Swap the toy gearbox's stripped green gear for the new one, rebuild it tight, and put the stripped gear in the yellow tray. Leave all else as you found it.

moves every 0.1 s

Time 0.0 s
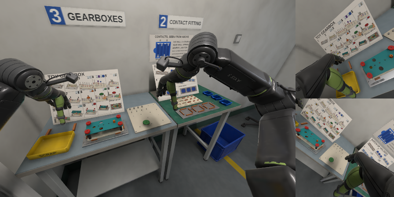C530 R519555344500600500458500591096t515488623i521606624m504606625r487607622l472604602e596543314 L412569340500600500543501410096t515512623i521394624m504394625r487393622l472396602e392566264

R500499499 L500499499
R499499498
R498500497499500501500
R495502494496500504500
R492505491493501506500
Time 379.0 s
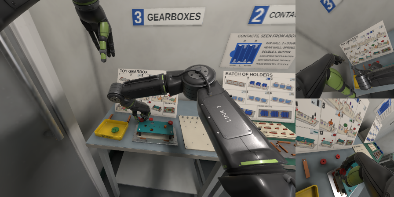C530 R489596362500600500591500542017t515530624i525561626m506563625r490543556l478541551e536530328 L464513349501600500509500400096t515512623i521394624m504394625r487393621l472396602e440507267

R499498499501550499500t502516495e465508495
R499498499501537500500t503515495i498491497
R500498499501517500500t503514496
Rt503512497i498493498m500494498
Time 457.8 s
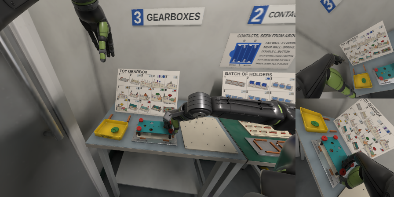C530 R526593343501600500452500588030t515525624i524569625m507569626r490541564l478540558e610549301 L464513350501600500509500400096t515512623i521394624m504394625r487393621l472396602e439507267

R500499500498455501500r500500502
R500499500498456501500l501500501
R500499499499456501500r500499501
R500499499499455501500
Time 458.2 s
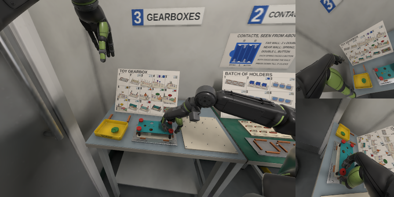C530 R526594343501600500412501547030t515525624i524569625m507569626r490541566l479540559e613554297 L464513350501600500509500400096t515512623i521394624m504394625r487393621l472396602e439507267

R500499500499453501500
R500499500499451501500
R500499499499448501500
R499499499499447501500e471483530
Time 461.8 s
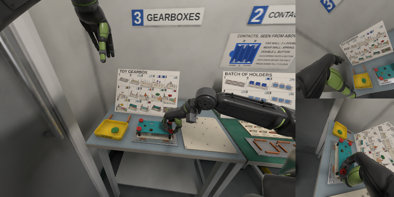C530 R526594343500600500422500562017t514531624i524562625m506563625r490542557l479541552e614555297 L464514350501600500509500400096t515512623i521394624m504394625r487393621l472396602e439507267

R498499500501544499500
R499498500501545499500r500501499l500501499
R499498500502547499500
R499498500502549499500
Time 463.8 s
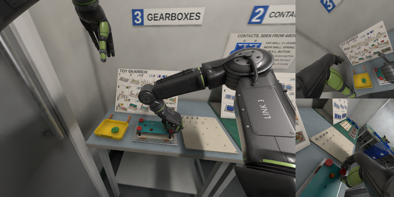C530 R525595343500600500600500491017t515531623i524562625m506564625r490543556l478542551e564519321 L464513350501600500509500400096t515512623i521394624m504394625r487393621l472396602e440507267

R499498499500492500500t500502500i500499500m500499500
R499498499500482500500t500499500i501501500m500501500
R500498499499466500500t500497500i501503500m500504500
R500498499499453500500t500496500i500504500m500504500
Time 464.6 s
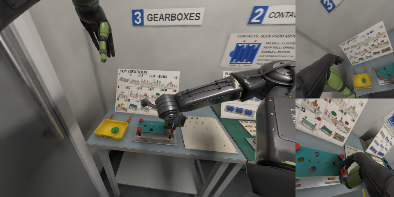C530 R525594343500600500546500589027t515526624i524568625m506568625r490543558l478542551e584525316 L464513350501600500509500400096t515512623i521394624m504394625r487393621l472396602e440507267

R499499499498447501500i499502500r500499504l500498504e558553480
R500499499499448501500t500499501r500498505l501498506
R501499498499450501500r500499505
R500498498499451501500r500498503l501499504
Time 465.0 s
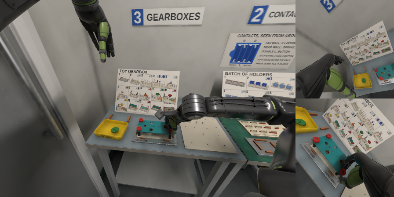C530 R526594343501600500472501596030t515525625i523569625m506569625r490540564l479539558e606545305 L464513350501600500509500400096t515512623i521394624m504394625r487393621l472396602e439507267

R500499499499453501500r500500502l500500502
R500500500499455501500
R500499500498455501500
R500499500498456501500
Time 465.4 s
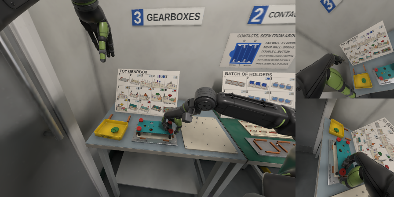C530 R526594343501600500418501557030t515525625i523569625m506569625r490540566l479539560e613554297 L464513350501600500509500400096t515512623i521394624m504394625r487393621l472396602e439507267

R500499499499455501500
R500499499499453501500
R499499500499452501500
R499499500499450501500
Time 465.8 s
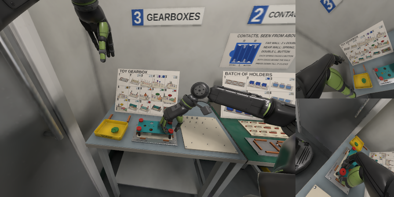C530 R526594343501600501400501490030t515525625i523569625m506569625r490540566l479539560e610551302 L464513350501600500509500400096t515512623i521394624m504394625r487393621l472396602e439507267

R500499499499447501500e473485529
R500499499498447501500
R500499500498447501500e463486531
R499499500499447501500
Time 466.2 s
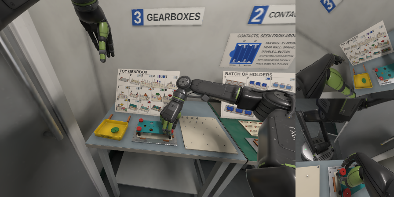C530 R526594343500600500437500422030t515525625i523569625m506569625r490540566l479539560e596545315 L464514350501600500509500400096t515512623i521394624m504394625r487393621l472396602e439507267

R499499499500447500500
R500500499500447500500e461488521
R500500499499451500500
R500498499499469499500
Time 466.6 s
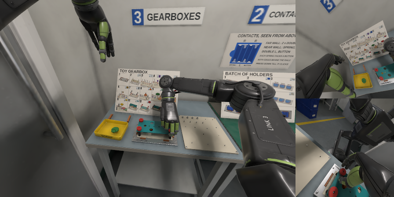C530 R526595343500600500506500400030t515525625i523569625m506569625r490540566l479539560e581541324 L464513349501600500509500400096t515512623i521394624m504394625r487393621l472396602e440507267

R500499499500489499500
hold
hold
Rt500506500i500495500m500495500
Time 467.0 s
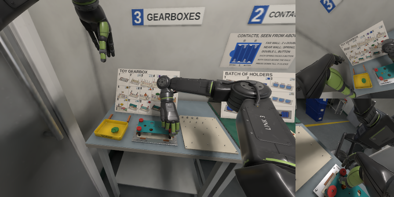C530 R526595343500600500510500400029t515525625i523569625m506569625r490540566l479539560e579541325 L464513349500600500509500400096t515512623i521394624m504394625r487393621l472396602e440507267

hold
R499499499501502500500t500506500i500495500m500495500
R499499499501503500500t500501500i500499500m500499500
R500498499500506500500t501508498i500497499m500497499r500500499l500500499
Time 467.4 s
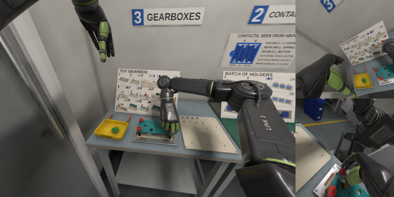C530 R526595343500600500506500400020t515530625i524564626m506565626r490540566l479539560e579541325 L464513349501600500509500400096t515512623i521394624m504394625r487393621l472396602e440507267

R500499499500510500500t501514495i499494498m500494497r500500497l501500497
R500499499501521500500t502518493i499492497m500492496e513501494
R500498498501532500500t502516494m500492496r500500497l501501497
R500498498501543500500t502517495i499491498m500491497r500500497l501500497e531505483
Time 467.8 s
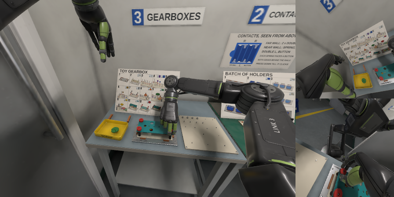C530 R526595343500600500469501405017t514532624i524563625m506564625r490540562l479539556e585542322 L464514349501600500509500400096t515512623i521394624m504394625r487393621l472396602e440507267

R499498498501551500500l500500498
R499498498501554499500r500500497l500500498e540509472
R499498498501554499500l500500498
R499499498502555499500t503517494r500501497l500501498
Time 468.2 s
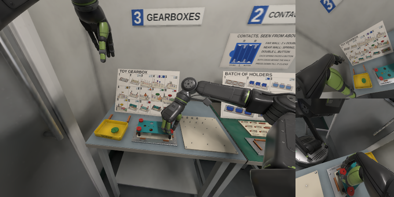C530 R526595343501600500410501457017t514532624i524562625m506564625r491540559l479539553e601546311 L464514349501600500509500400096t515512623i521394624m504394625r487393621l472396602e439507267

R499499498502554500500
R499498499501551500500
R498498499501548500500t503518494r499501499l500501499
R498499499501546499500
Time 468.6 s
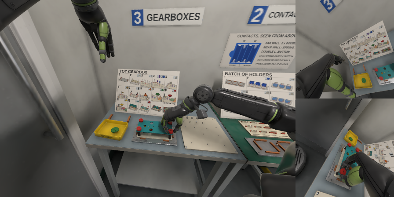C530 R526594343501600500405500530017t515531624i524562625m506563625r490541557l479541552e612553299 L464514350501600500509500400096t515512623i521394624m504394625r487393621l472396602e439507267

R499498499501545499500
R499498499501544499500r500501499l500501499
R499499499502544499500
R499499500502544499500
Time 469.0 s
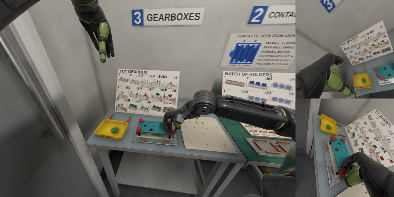C530 R526594343500600500443500582017t515531624i524562625m506564625r490542556l478542551e613554298 L464514350501600500509500400096t515512623i521394624m504394625r487393621l472396602e439507267

R499498500501546499500e482479522
R499498500501549499500
R499499500502551499500
R498499500502553499500
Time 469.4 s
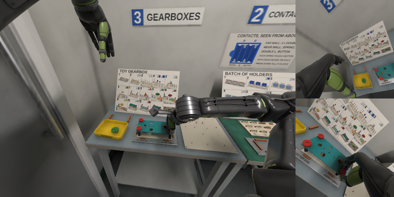C530 R525594343499600500512500599017t515531624i524562625m506564625r490542556l478542551e602544309 L464513350501600500509500400096t515512623i521394624m504394625r487393621l472396602e439507267

R499499500501555498500e449470534
R499499500501555498500e447472528
R499499500501555498500e450474520
R500499500500555498500e454472511
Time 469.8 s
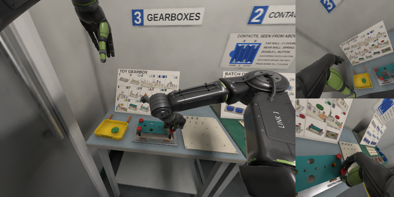C530 R525595343499600501581500559017t514531624i524562625m506564625r490542556l478542551e581532321 L464514350501600500509500400096t515512623i521394624m504394625r487393621l472396602e439507267

R500498500500550498500t505518494r500501500e463478506
R500498499501538499500e474485503
R500499499500529499500e482488501
R500498499500526499500
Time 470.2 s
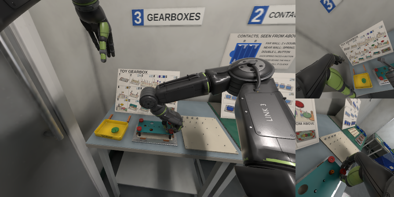C530 R525595343500600501600500509017t515532624i524562625m506564625r490543556l478542551e569525323 L464514350500600500509500400096t515512623i521394624m504394625r487393621l472396602e440507267

R500498499500523499500e482482495
R500499499499515500500e484479492
hold
hold
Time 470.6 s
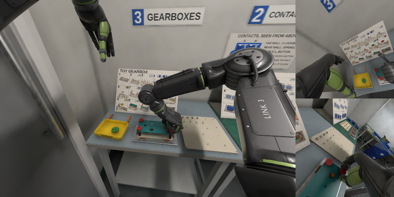C530 R525595343500600500600500491017t515532624i524562625m506564625r490543556l478542551e564519321 L464513350501600500509500400096t515512623i521394624m504394625r487393621l472396602e440507267

R500498499500500500500
R500498499500499500500t503513496i498494498m500494498
R500498499500493500500t501505499i499498499m500498499
R500498499500485500500t500499500i500501500m500501500
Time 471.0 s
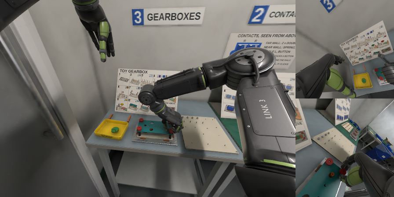C530 R525595343500600500600500498018t516531624i524563625m506564625r490543556l478542551e564519320 L464513350501600500509500400096t515512623i521394624m504394625r487393621l472396602e440507267

R500498499500470500500t500497500i501503500m500503500
R499498499499455500500t500495500i501505500m500505500
R499498498499449500500t499495500i500505500m500506500r500498503l500498504e528499490
R500498497499448501500t499496500m500503500r500497504l500499503e540511490
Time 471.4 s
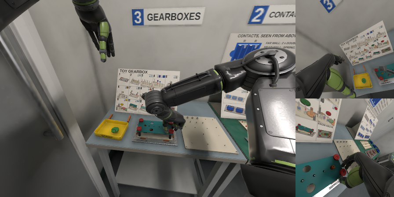C530 R525595343500600500580500560029t515525624i524568625m506570625r490542558l478541553e572518317 L464513349501600500509500400096t515512623i521394624m504394625r487393621l472396602e440507267

R500499498498447501500r500499505l501498506e551527490
R499499498498447500500m500499500r500499503l500500503e556543489
R499499498499447500500l500500503e556552483
R500499499499448501500r500500502l500500502
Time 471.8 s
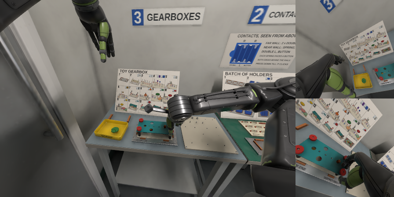C530 R525594342501600499512500599031t515524624i524569625m506570625r490540562l478540557e595534312 L464514350501600500509500400096t515512623i521394624m504394625r487393621l472396602e440507267

R501499499499450501500r500500502
R500498498499451501500r500500502
R500499499499453501500r500500502l501500501
R500499500499455501500r500500502
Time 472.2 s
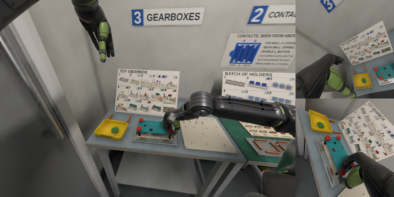C530 R526594343501600500451500587031t515524624i524569625m506569625r490540564l478540558e611551300 L464513350501600500509500400096t515512623i521394624m504394625r487393621l472396602e439507267

R500499499498455501500r500500502l500499501
R499500499498455501500l500499501
R500499500499455501500
R500499500499454501500
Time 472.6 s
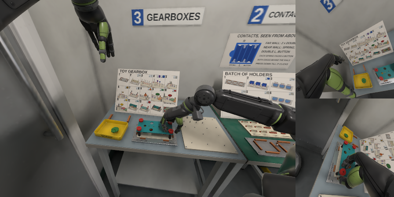C530 R527594343501600500405501530031t515524624i524569625m506569625r490540566l479539560e613554298 L464513350501600500509500400096t515512623i521394624m504394625r487393621l472396602e439507267

R500499500499452501500
R500499500499450501500
R500499499499448501500
R499498499499447501500
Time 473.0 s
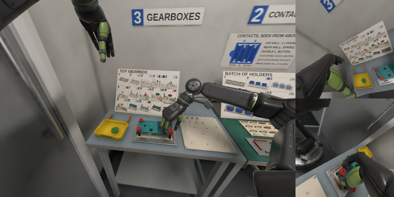C530 R526594343501600501410501456031t515524624i524569625m506569625r490540566l479539560e605549307 L464513350500600500509500400096t515512623i521394624m504394625r487393621l472396602e439507267

R499499499499447501500
R499500499499447500500
R500500500499447500500e460490527
R500499500499447500500
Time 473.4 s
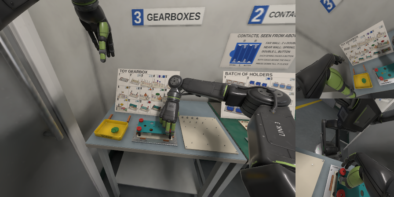C530 R526595343500600500469500405031t515524624i524569625m506569625r490540566l479539560e589545320 L464514349500600500509500400096t515512623i521394624m504394625r487393621l472396602e439507267

R500499499499449500500e464491518
R499499499500465499500
R500498499500486499500
hold
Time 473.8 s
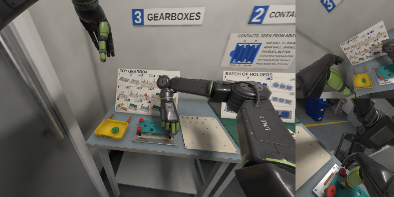C530 R526595343500600500510500400031t515524624i524569625m506569625r490540566l479539560e579542325 L464513349501600500509500400096t515512623i521394624m504394625r487393621l472396602e440507267

hold
Rt500504500i500496500m500497500
Rt500505500i500495500m500495500
R499499499501501500500t500505500i500495500m500495500
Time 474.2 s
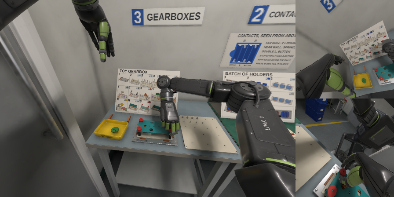C530 R526595343500600500509500400023t515528624i524565625m506566625r490540566l479539560e579542325 L464513349501600500509500400096t515512623i521394624m504394625r487393621l472396602e440507267

R499499499501503500500t500504500i500495500m500495500
R500499499501506500500t499500500i500499500m500499500
R500499499500510500500t500504499i499498499m500498499r500500499l500500499
R500499499500521500500t501511497i499495498m500495497r500500497l501500497
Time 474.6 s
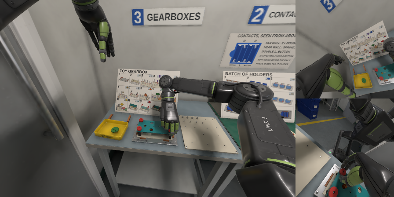C530 R526595343500600500496500400019t515530624i524563625m506565625r490540565l479539559e581543324 L464513350501600500509500400096t515512623i521394624m504394625r487393621l472396602e440507267

R500499499501533500500t502516495i498492498m500492497
R500499499502543500500r500500497l501501497e530503483
R500499498502550500500t502515495i498491497m499491497r500500497l501500497
R499499498501554500500t502513496i499491497r500500497l500500498
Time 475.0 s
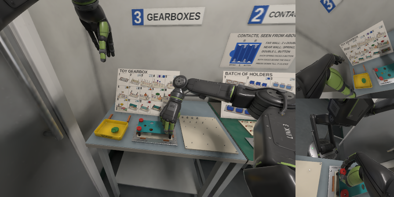C530 R526594343501600501434501425017t514531624i523563625m506564625r490540561l479539555e593545317 L464513349501600500509500400096t515512623i521394624m504394625r487393621l472396602e440507267

R499499498501555500500t502515496i499491497r500500497l500500498e539512469
R499499499501555499500t502513496i499493498m500493497r500500497l500500498
R499499499501554499500t502512497i499494498m500494498l500501498
R499499499501551500500r500501498l500501498
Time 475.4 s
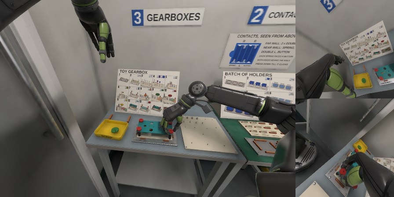C530 R527595343501600500400501496017t515531624i524562625m506563625r491540558l479540553e608551304 L464514350501600500509500400096t515512623i521394624m504394625r487393621l472396602e439507267

R499499499501547500500
R499499499501546499500t501514496i498493498l500501499
R499499499501545499500t501516495m500493497r499501499l500501499
R499499499502545500500t502517495i498492498m500492497
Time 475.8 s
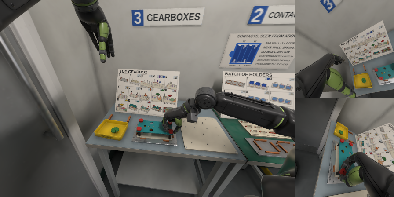C530 R526594343500600500420500559017t514531624i523562625m506563625r490541557l478541551e613555297 L464514350501600500509500400096t515512623i521394624m504394625r487393621l472396602e439507267

R499499500502544500500r499501499l500501499
R499499500501544499500r500502499e488485514
R499499500501546499500
R499498500502549499500
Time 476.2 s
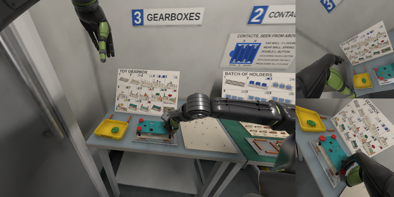C530 R526594343500600500474500597017t514531624i523562625m506563625r490543556l478542551e609550302 L464513350501600500509500400096t515512623i521394624m504394625r487393621l472396602e439507268

R499499500502551499500
R499499500502553499500
R499499500501554499500e449473533
R498499500501555499500e448473527
